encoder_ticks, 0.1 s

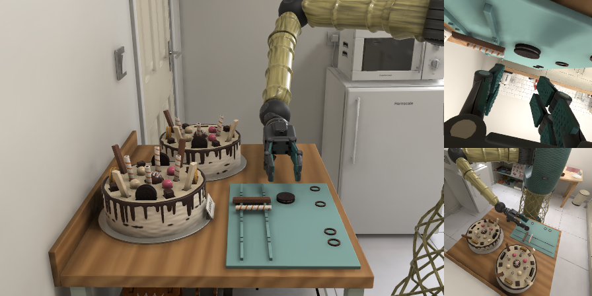R joints 97 66 48 125 29 -15 37, 583 -126 75, 27 91 -31, -96 28 0, 52. Torso joints 703. Base. Camera 1002 799 512, -26 -90 -35, -96 28 -2
3156,2804,2598,3476,2375,1877,2472,52,703,0,0,2048

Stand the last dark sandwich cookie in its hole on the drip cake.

3150,2802,2604,3476,2379,1880,2469,52,703,0,0,2048
